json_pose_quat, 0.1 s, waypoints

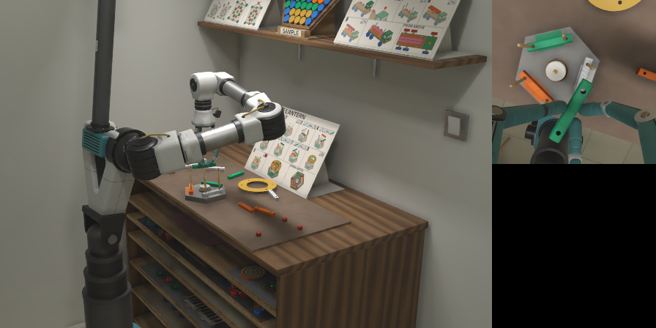R 414 -8 149, -1 -1 -100, -28 -96 1, 14, tips 0 -16 199, 10 7 198, -9 8 199. Base. Camera -832 -1754 863, 60 73 -32, 77 -64 0
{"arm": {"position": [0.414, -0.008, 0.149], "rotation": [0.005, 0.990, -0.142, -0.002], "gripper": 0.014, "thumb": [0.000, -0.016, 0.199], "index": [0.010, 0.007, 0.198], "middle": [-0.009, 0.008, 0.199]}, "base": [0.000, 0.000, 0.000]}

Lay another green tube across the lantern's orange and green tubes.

{"arm": {"position": [0.430, 0.037, 0.149], "rotation": [0.001, 0.996, -0.087, 0.000], "gripper": 0.000, "thumb": [0.000, -0.010, 0.198], "index": [0.007, 0.004, 0.197], "middle": [-0.007, 0.004, 0.197]}}
